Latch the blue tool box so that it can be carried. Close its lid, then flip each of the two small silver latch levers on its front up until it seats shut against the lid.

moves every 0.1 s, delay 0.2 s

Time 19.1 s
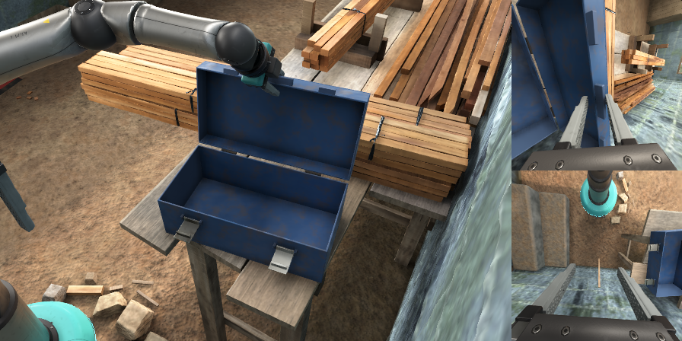C544 R420602323500600500550500587080e361554292 L509625451534571561524430567033e423581433

L487502458509499498500
L486506456510500497500
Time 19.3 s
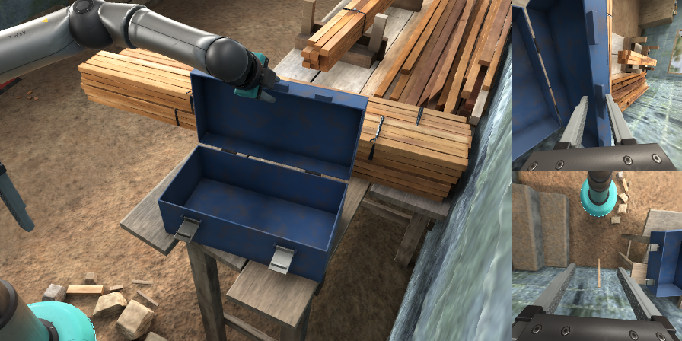C544 R420602323500600500550500587080e361554292 L506625445535567565523427564032e424580432

L486509456511500496500
L486513457511500496500
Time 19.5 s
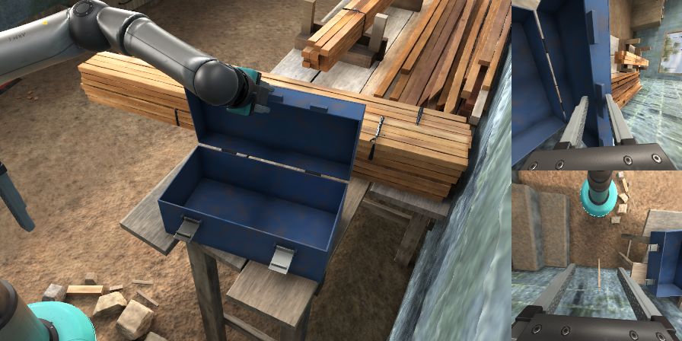C544 R420602323500600500550500587080e361554292 L502625434536560571521421557032e425580429

L487517458510501496500
L487521461510502496500e509511467
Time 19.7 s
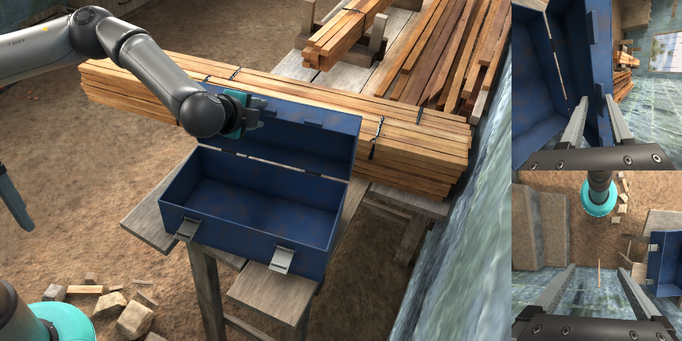C544 R420602323500600500550500587080e361554292 L499627424539553576518415550032e426581424

L488524464510502496500e507514466
L489528466510502495500e506521464
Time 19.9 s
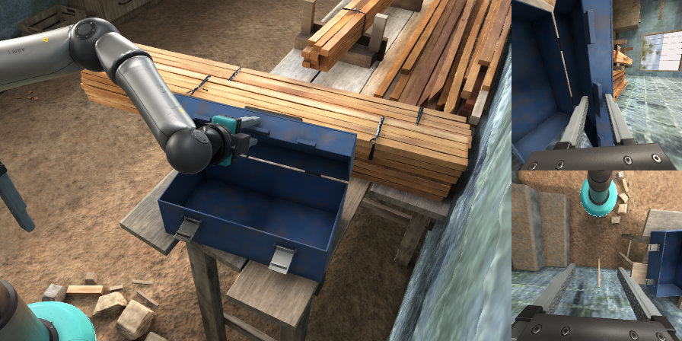C544 R420602323500600500550500587080e361554292 L496632415541545579515411543032e428583417

L490531468510503495500e504526463
L491533472511504495500
